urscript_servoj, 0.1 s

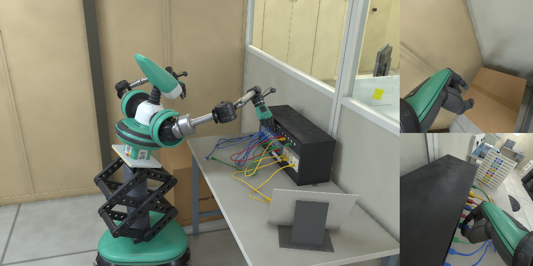R joints 136 38 -115 74 -104 108 -38, 648 -359 955, 30 -10 -95, -36 -93 -2, 0, tips 14 37 124, 17 59 125, 6 45 63, -10 43 55, -22 42 50. L joints 107 88 -63 129 -108 93 -99, 489 345 963, 14 -17 -98, -76 -65 0, 14, tips 15 -27 124, 15 -68 126, 6 -43 74, -10 -40 66, -21 -39 59. Torso joints 116. Base. Camera -693 -1769 1776, 48 77 -41, 85 -53 0
servoj([2.3769, 0.6695, -2.0023, 1.2883, -1.8074, 1.8876, -0.6627]) # right
rq_move(255) # right
set_thumb([0.014, 0.037, 0.124]) # right
set_index([0.017, 0.059, 0.125]) # right
set_middle([0.006, 0.045, 0.063]) # right
set_ring([-0.010, 0.043, 0.055]) # right
set_little([-0.022, 0.042, 0.050]) # right
servoj([1.8636, 1.5348, -1.0974, 2.2453, -1.8914, 1.6169, -1.7274]) # left
rq_move(218) # left
set_thumb([0.015, -0.027, 0.124]) # left
set_index([0.015, -0.068, 0.126]) # left
set_middle([0.006, -0.043, 0.074]) # left
set_ring([-0.010, -0.040, 0.066]) # left
set_little([-0.021, -0.039, 0.059]) # left
set_torso([0.116])
set_base([0.000, 0.000, 0.0000])

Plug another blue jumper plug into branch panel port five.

servoj([2.3413, 0.6113, -1.9943, 1.1652, -1.7940, 1.8802, -0.6652]) # right
set_thumb([0.020, 0.066, 0.110]) # right
set_index([0.022, 0.029, 0.110]) # right
servoj([1.8615, 1.5253, -1.0999, 2.2377, -1.8963, 1.6185, -1.7274]) # left
set_thumb([0.015, -0.026, 0.124]) # left
